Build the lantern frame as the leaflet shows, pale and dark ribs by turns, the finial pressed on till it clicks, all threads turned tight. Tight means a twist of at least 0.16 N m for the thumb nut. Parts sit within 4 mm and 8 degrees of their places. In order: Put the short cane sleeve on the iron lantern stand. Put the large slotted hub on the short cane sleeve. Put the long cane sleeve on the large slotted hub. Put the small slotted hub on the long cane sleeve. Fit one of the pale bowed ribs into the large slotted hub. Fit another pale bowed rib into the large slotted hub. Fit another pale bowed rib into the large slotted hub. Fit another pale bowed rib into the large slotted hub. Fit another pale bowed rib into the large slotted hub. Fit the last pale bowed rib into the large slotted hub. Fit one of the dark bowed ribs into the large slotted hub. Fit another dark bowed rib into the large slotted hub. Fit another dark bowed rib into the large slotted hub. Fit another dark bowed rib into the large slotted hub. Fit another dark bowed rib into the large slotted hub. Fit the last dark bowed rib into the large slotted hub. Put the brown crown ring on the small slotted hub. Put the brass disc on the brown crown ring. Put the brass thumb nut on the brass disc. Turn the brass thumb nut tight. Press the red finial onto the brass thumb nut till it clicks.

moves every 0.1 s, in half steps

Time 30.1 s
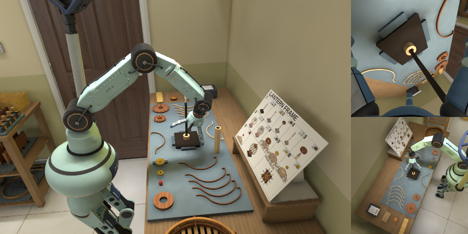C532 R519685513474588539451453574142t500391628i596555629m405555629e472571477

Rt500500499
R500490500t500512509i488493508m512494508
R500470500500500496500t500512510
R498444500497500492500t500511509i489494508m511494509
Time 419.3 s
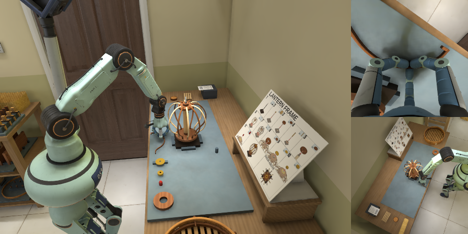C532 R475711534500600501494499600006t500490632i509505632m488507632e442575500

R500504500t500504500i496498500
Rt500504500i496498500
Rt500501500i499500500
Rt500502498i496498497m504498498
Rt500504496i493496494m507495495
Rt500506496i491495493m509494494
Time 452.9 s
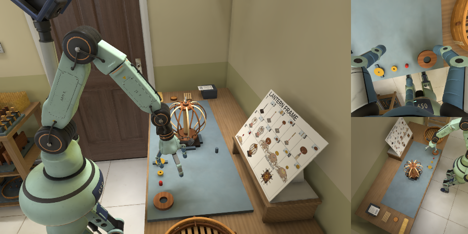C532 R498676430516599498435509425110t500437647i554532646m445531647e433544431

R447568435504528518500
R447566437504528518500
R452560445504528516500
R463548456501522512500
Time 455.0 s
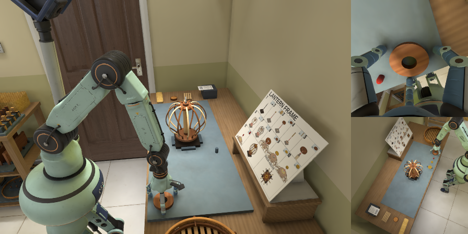C532 R484706414500600499417500444108t500438647i554531646m446531647e455562420

Ri489494500m510494500
Ri489493500m510494500
Ri496497500m504498500
Rt500491500i499499500m501500500
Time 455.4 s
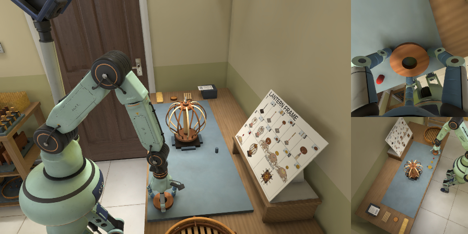C532 R484706413500600499417500444086t500449647i544525647m455525647e455562420

Rt500498500i492495499m509496499
Rt500506499i483490497m518490497
Rt500515499i478487496m522487496
Rt500515499i481490496m519489496
Rm518490496
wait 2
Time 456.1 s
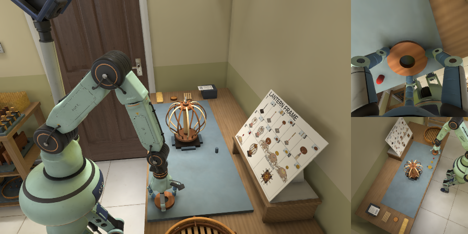C532 R484706413500600499417500444081t500446647i539522646m460523646e455562420

R500482500
R500464502
R503446510500498500500
R506436521500494500500
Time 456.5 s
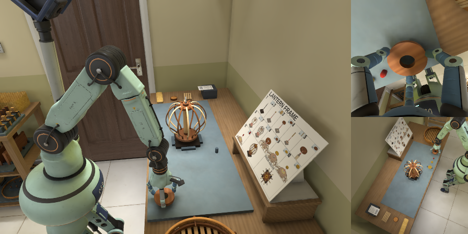C532 R485699414500600499417500444081t500446647i539522646m460523646e450557421

R510426539502488500500
R514422553502484498500
R516420561502482498500
R517420563502482498500
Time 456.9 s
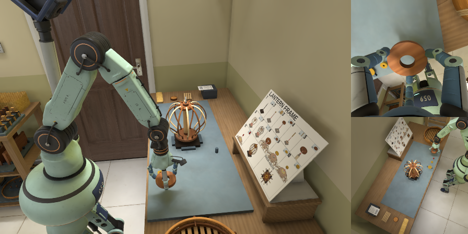C532 R487683425502600500424501435081t500446647i539522646m460523646e438547428

R517418563502482498500
R516420561502484498500
R516420561502484496500
R516420561502482496500
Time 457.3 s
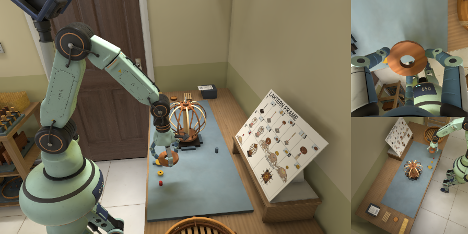C532 R491665438504600501433504426081t500446647i539522646m460523646e426541432

R516420561504482496500
R519420562504484496500
R516420561502486496500i482490496m517489496
R516422561502484496500
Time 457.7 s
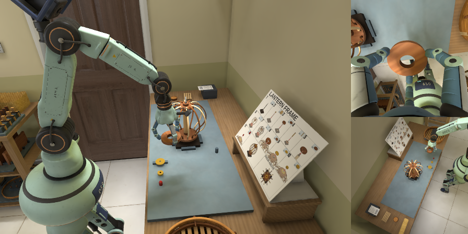C532 R494648452508600503443507418081t500446647i539522646m460523646e418537434

R521424566502484498500
R524432570502484500500
R527442580500482500500
R527454586498482502500
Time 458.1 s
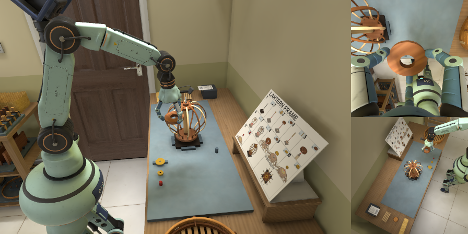C532 R499632467509600504454507412081t500446647i539522646m460522646e417537437

R526472592499482506500
R524488598499480508500
R527498602497482508500
R529500600497484506500
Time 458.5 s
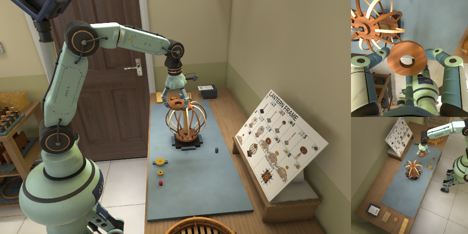C532 R504628488503600502466503406081t500446647i539522646m460522646e428543447

R531502599496484504500
R530502597498486504500
R528504594498488502500
R525504586500490500500
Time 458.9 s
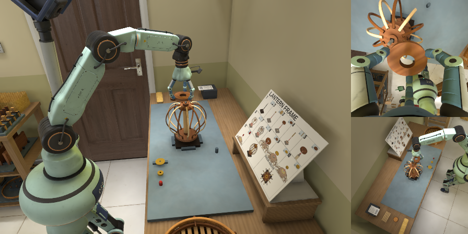C532 R510629507499600500475500403081t500446647i539522646m460522646e439555461

R517502565500492500500
R511500543
R506500521502498498500
R503500510
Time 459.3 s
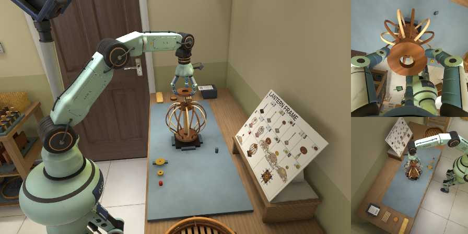C532 R513629520500600499480499402081t500446647i539522646m460522646e444562468

hold
Ri483489496
hold
hold
R500512498
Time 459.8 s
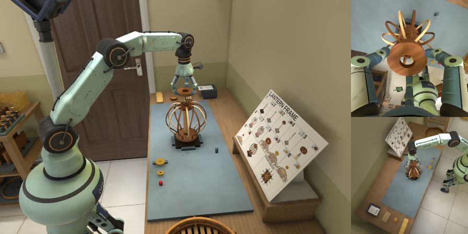C532 R513629521500600500481500402081t500446647i540522646m460522646e444562468

R500526498
R500536500502500500500
R500538500
R500538500
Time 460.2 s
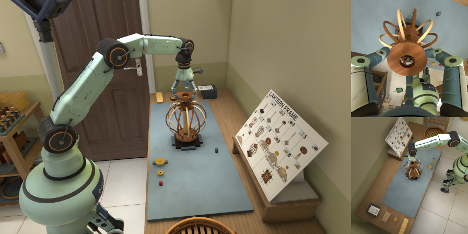C532 R513635520500600500481500402081t500446647i540522646m460522646e444562468

R500536500
R500530500
R500524500
R500518500
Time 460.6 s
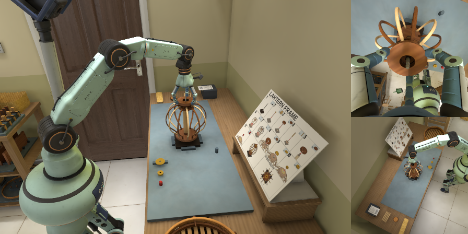C532 R513643520500600500481500402081t500446647i540522646m460522646e445563468

R500514500
R500510500
hold
hold
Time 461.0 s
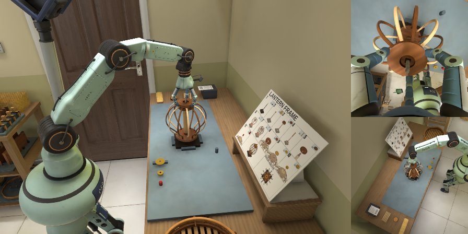C532 R513645520500600500481501402081t500446647i540522646m460522646e445564468

hold
R500500500t500507500i491494499m509494499
Rt500499500i500500501m500500501
Rt500498500i502501500m498501500
Rt500496500i503502500m497502500
Rt500492500i511507500m490506500
Rm490506500
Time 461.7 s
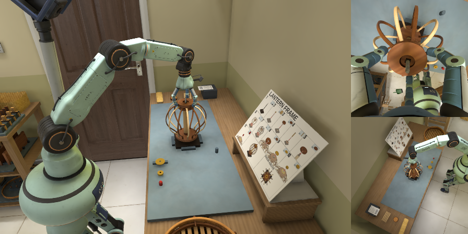C532 R513645520500600500481501402095t500439647i546526647m454526647e445564468

Rt500499500i507505500m493505500
Rt500503500
Rt500504500
hold
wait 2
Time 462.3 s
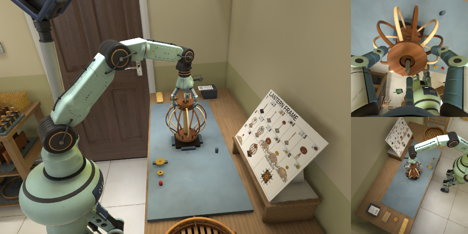C532 R513645520500600501481501402101t500441647i551529647m449529647e445564468

R500484500
R500462498t500504500i496498500m504498500
R495442494
R488430485500498498500t500510500i491495500m509495500
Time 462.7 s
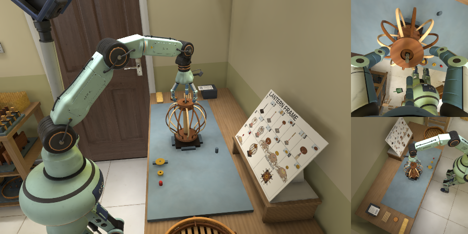C532 R513636520501600501481501402094t500445647i548527647m452528647e444562467

R470440461500496498500t500510500i490494500m510494500
R449460437502496496500i490495500m509494500
R438478424502494496500t500505500i496498500m504497500
R433488419502494496500t500504500i497499500m503498500
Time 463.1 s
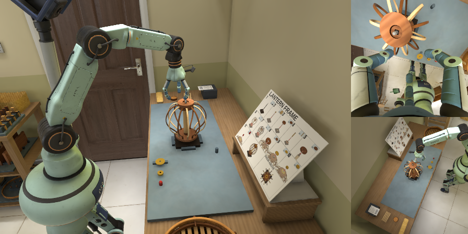C532 R502628506504600502485503401074t500454647i539522647m461522647e432548456

R435496420501494494500i496498499m504498499
R435504422503496494500t500508499i489493498m511494498
R440524428501494494500t500504499i496497499m504498499
R445548435500494496500t500499500i502501501m498501501
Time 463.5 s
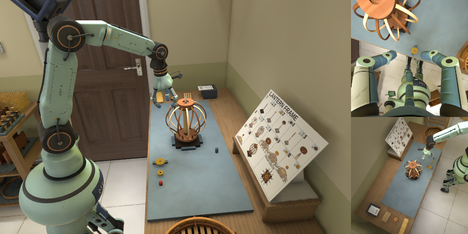C532 R490630491509599504489505401059t500460646i532518645m468518645e416538443

R459572452498492500500
R472588467496492502500t500497501
R482596478496492504500
R486600481497492506500
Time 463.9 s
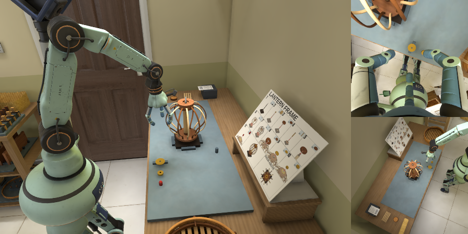C532 R483651482507600503495503400069t500457647i537521647m463521647e416538442

R486600483497490506500
R486600483496490504500
R486598483496492504500
R486598483498492504500
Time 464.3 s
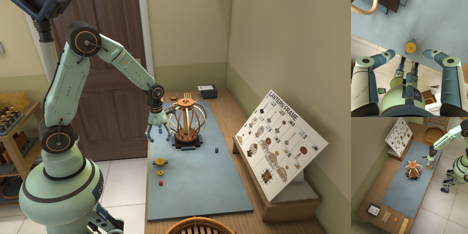C532 R479673478503600501502501400069t500457647i537521647m463521647e427543448

R488594485498494504500
R488586485498494504500
R491566489500494502500
R493544493
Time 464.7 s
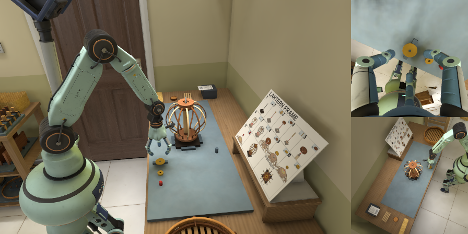C532 R477690476500600500506500400069t500457647i537521647m463521647e438551452

R496524496500498500500
hold
R500502500
hold
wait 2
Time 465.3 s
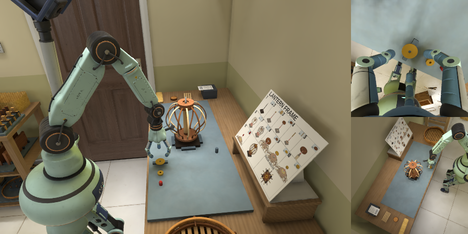C532 R477692475500600500507500400069t500457647i537521647m463521647e440553453

R500518500
R500536500
R502544500
R502546500
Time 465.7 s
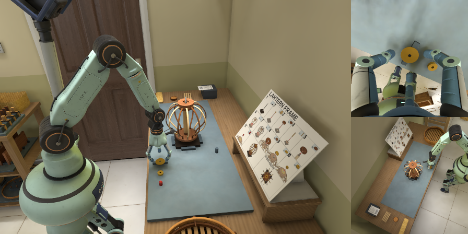C532 R477699475500600500507500400069t500457647i537521647m463521647e444557455

R500542500
R500534500
R500518500
hold
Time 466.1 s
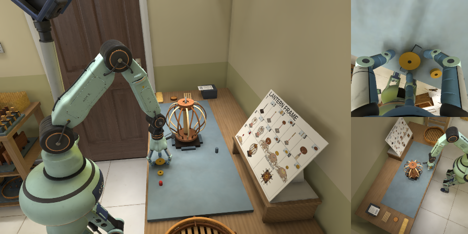C532 R477705475500600500507500400069t500457647i537521647m463521647e449562458

hold
Rt500506500i494497500m505497500
Rt500512500i489494500m511494500
Rt500513500i489494500
hold
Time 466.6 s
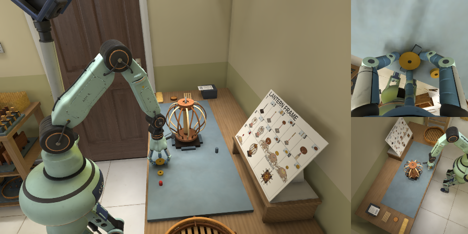C532 R477705475500600500507500400048t500468647i527516647m472516647e449562458

Rt500505498i494496498m506497498
Rt500508497i489493496m511493496
Rt500513495i483490493m517490493
Rt500508498i489494496m511494496
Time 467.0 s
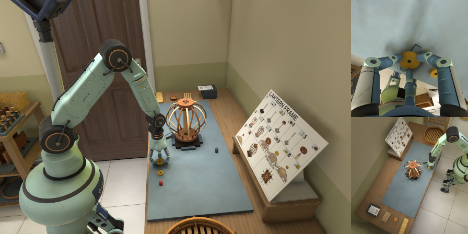C532 R477705475500600500507500400035t500475645i522512645m477513645e449561457

Rt500503500i494497499m506497499
Ri494497498m506497498
Rt500504499i492496498m507496498
Rt500505499i491495497m509495497
hold
R500502500t500506498i489494496m511494496
R500488500t500507497i488494495m512493495
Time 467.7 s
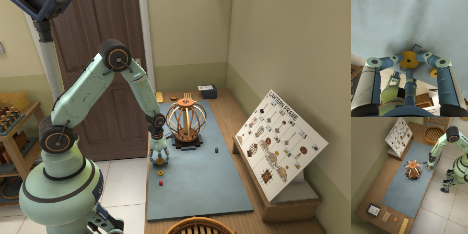C532 R477704475500600500507500400035t500475645i522512646m477513646e448561457

R500468500m512494495
R500442502t500506497i490495495m510495495
R502424504500502500500t500506498i491495496m510495496
R505408506500502498500t500505498m509495496
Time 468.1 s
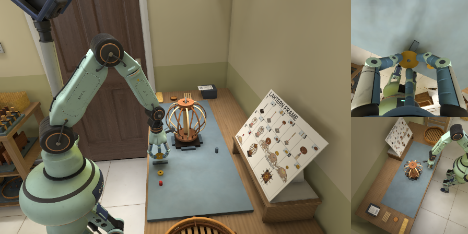C532 R477696475500600500507500400035t500475645i522512646m477512646e441554454

R507400507t500507498i490495496m511495496
R507396509500502496500i489495495
R507394511500502496500
R507394509502502496500i490495496m510495496
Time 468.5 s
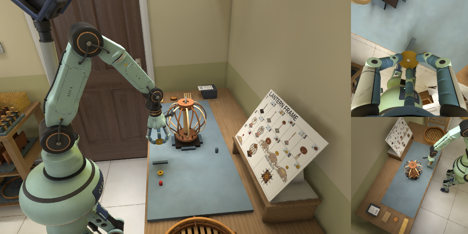C532 R479671478504600500505500400035t500475646i522512646m477512646e427543447

R509394509502502496500
R509394509502502496500t500505498i492496496m509496496
R509394511502502496500i492496497m508496497
R516398518502502498500t500504498i493496497
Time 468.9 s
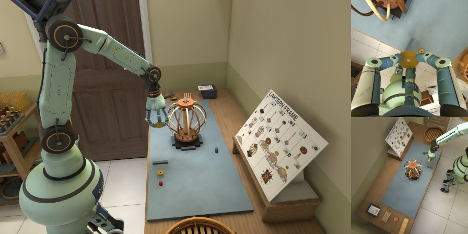C532 R481647480508600502504502400035t500475646i522512646m477512646e414537440

R525404528m508497497
R541418544
R553438561498498504500t500505498i492496496m508496496
R562466576497496508500t500506498i491495496m510495496
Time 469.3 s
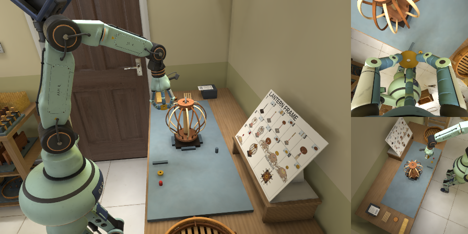C532 R489629489507600502504502400035t500474645i522512646m478513646e415537443

R567488583495496511500t500507498i490495496
R570500587497498508500t500508497i489494495m511494495
R567502585499498506500
R565502582t500507497
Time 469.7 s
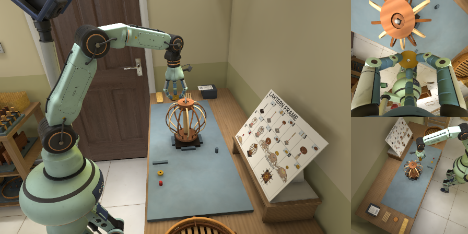C532 R503627507500600499506499400035t500474646i522512645m477512646e433549457

R560502574i490495495
R548502557
R530502537
R516502520t500508497i489494495
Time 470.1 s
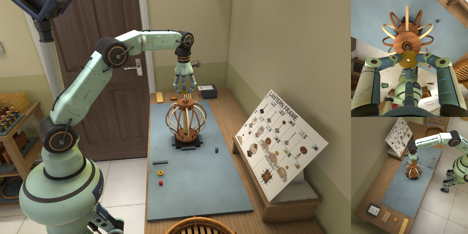C532 R513627520499600499506499400035t500474645i521512645m477512646e444562468

R507500509t500509497i488494495m512494495
R502500504502500500500m513494495
hold
Rm512494495
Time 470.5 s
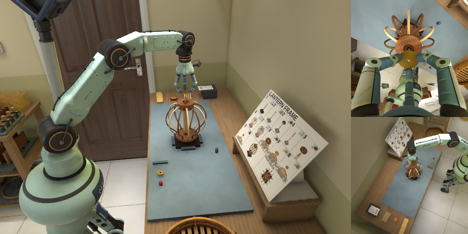C532 R514627521499600500506500400035t500474646i521512645m477512646e444563468

hold
Rt500507497i490494495m511494495
Ri490494496m510495496
R500502500t500506498i491495496
R502510500
R502520500
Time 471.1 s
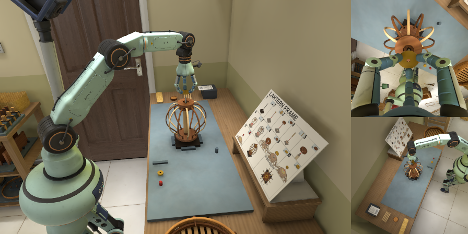C532 R514629521500600500506500400035t500474646i521512645m477512646e445563468

R502526500
R502524500502500500500
R502520500
R500516498
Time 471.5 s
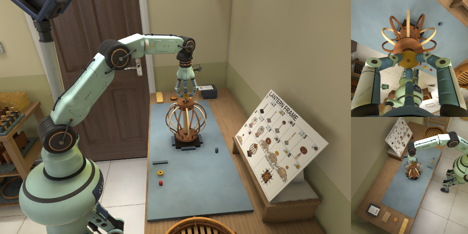C532 R514634521500600501506501400035t500474646i521512645m477512646e445564468

R500512500
R500508500i492495497m509496497
R500506500
Rt500503499i495498498m505498498
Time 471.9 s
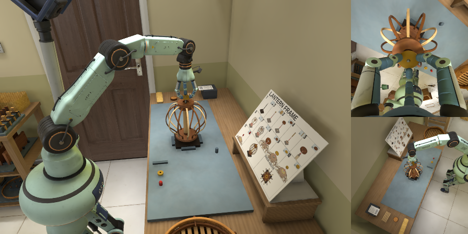C532 R514636521499600501506501400035t500474646i521512646m477512646e445564468

hold
Rt500502499i496498498
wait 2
R500510500t500503499i495498498
R500522500t500505498i493496497m508496497
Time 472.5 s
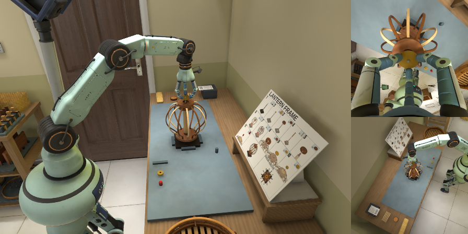C532 R514636521500600501506501400035t500474646i522512645m477512646e445564468

R500526500t500507498i491495496m510495496
R500522500t500508497i489494495m511494495
R500514500
Ri490494496
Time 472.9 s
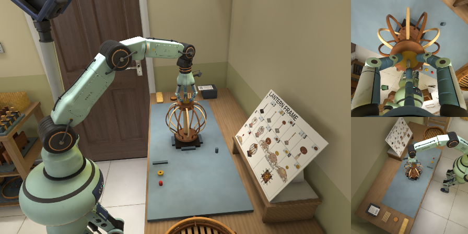C532 R514641521500600501506501400035t500474646i521512645m477512646e446564469

Rt500507497m511495495
R500500500i490495496
Rm510495496
hold
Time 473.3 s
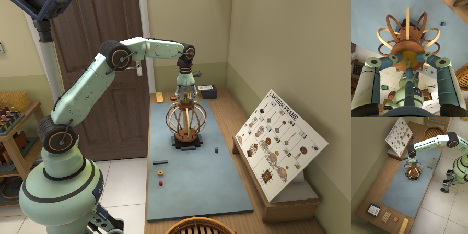C532 R514641521500600501506501400035t500474645i521512645m477512646e446564469

hold
Rt500505498i492495496m509496496
Rt500499500i499500499m502500499
Rt500491501i508505501m494504501
Rt500489501i511506501m491506501
Rt500490501i511506501m490506501
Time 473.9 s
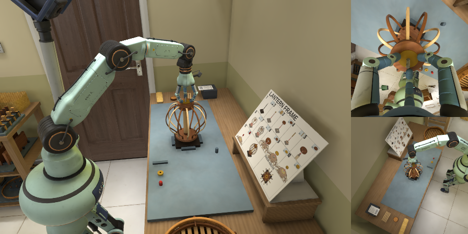C532 R514641521500600501506501400046t500468646i526515646m474515646e446564469

Ri506503501
Rm497502500
hold
hold
hold
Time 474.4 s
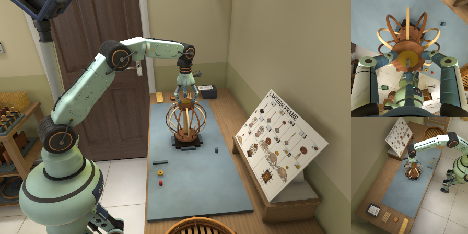C532 R514641521500600501506501400059t500463646i532518647m467519647e446564469

R500482500
R500460498500496500500t500504500i496498500m504498500
R495440492502482498500i495497499m505497499
R490430485503466494500i497499500m503498500
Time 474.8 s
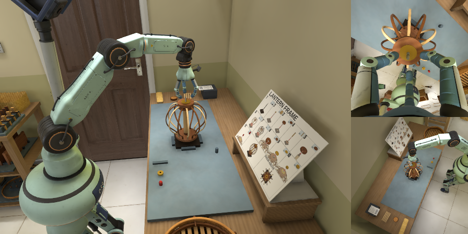C532 R514634520500600501512501401053t500466646i530517647m470517646e444562467

R485432475505452489500t500504499i494497498m506497498
R483444470505442487500t500501500i500501500m500500501
R484454467503438488500i501500500
R485462469501436486500t500499501m498501501
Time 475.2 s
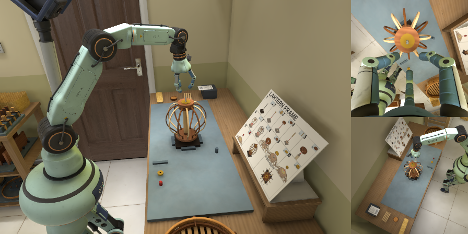C532 R511620514509599507556501417049t500468646i528516646m472516647e436552459

R485476469499436488500
R482492468497436488500
R480510466495436490500
R480524464491436493500
